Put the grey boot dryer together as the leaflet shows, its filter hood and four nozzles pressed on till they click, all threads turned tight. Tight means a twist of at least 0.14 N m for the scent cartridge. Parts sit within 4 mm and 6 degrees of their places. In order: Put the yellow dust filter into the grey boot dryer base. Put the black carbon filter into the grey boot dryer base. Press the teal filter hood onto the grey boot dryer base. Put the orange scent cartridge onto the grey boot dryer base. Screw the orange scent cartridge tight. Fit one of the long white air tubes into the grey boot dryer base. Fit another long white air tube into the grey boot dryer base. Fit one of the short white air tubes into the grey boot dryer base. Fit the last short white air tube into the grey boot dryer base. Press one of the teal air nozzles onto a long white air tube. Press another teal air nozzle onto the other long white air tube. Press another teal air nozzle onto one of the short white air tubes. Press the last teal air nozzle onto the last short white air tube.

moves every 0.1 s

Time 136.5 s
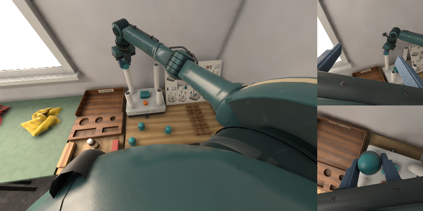C550 R445582398478593530579499562042e515545336 L414496297506517598592538488110e374550230 E468550

R500511500
R500513500
R501515500
R501517501
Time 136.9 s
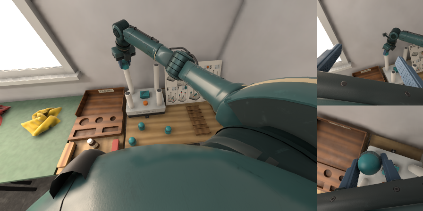C550 R445582399477592531579499562042e515546337 L414496297506517598592538488110e373551230 E468550

R501520500
R501521500
R502523501
R501526501
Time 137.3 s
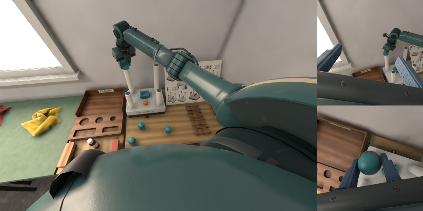C550 R444582399476592532579499562042e515547337 L414496297506517598592538488110e373551230 E468550

R501528500
R502530500
R501529500
R499503503499500500500
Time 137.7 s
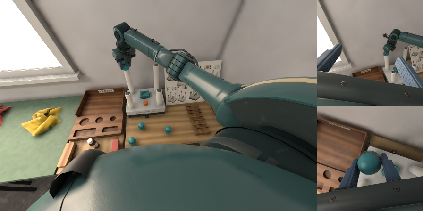C550 R444583399476592532579499562042e515548337 L414496297506517598592538488110e373551230 E468550

R500503502498500499500 L498502505
hold
hold
hold
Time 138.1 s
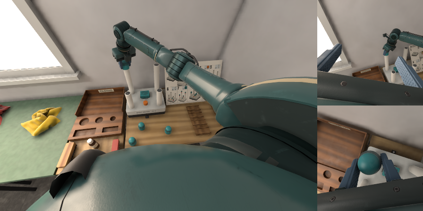C550 R445583399477592531579499562042e516547336 L414496297506517598592538488110e374550230 E468550

hold
R500501501500500500500
hold
hold
hold
R500500500
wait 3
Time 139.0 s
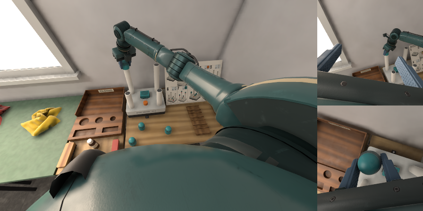C550 R445583399476592531579499562042e516547336 L414496297506517598592538488110e374550229 E468550

hold
R500500500500500500520
hold
hold
hold
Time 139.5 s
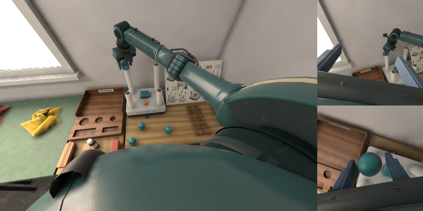C550 R445583399476592531579499562062e516547336 L414496297506517598592538488110e374550229 E468550

hold
hold
R502495498498500499500
R505484492498500498500
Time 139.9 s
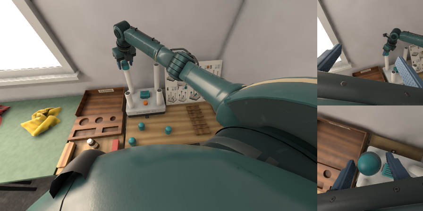C550 R445582398477593530579500562062e516546336 L414496297506517598592538488110e374550229 E468550

R509481484499499499500
R514493475
R517510467499498499500
R517524463499498499500
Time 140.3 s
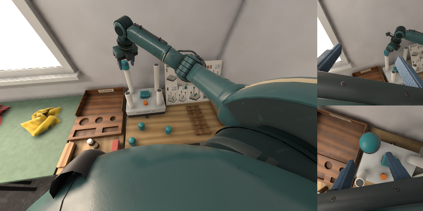C550 R450579388477593529577499563062e526551338 L414496297506517598592538488110e374550229 E468550

R516533462499498500500
R515536461499498500500
R515537462499497499500
R515537462499497499500
